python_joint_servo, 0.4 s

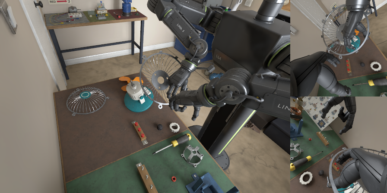R joints 109 19 -113 134 53 -71 105, 378 25 210, 0 1 -100, 93 36 0, 52, tips 14 6 105, 20 69 105, 5 73 105, -9 34 48, -18 35 43. L joints 119 63 -120 126 98 -43 0, 433 154 257, 0 1 -100, -51 86 1, 66, tips 13 0 104, 20 -79 105, 5 -78 105, -8 -34 56, -18 -33 50. Torso joints 736. Base. Camera 700 431 651, -29 -67 -68, -94 34 6
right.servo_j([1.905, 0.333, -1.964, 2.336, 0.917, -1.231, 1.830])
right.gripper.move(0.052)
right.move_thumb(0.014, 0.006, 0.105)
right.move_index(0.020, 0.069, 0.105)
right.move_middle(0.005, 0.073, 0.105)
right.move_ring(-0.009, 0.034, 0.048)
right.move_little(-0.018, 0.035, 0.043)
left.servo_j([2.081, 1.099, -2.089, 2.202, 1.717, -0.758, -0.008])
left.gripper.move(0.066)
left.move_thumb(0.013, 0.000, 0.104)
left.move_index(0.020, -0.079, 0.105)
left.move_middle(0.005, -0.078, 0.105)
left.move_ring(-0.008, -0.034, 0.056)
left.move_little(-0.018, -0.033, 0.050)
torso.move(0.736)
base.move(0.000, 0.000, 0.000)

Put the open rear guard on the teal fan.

right.servo_j([2.064, 0.719, -2.155, 2.293, 1.205, -0.628, 0.810])
right.gripper.move(0.037)
right.move_thumb(0.011, 0.014, 0.105)
right.move_index(0.019, 0.068, 0.105)
right.move_middle(0.005, 0.070, 0.105)
right.move_ring(-0.008, 0.036, 0.047)
left.servo_j([2.075, 1.094, -2.085, 2.201, 1.724, -0.747, -0.011])
